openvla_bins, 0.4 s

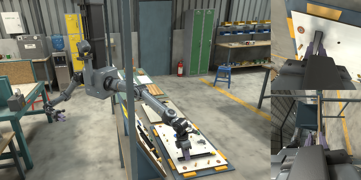R -619 247 1541, 80 20 -56, -9 97 22, 24. L 303 396 1060, 24 94 23, -18 -19 96, 21. Base. Camera 821, -4 -93 -37

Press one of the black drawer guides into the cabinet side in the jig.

128 128 128 128 128 128 64 128 129 128 128 128 127 88 128 128 128
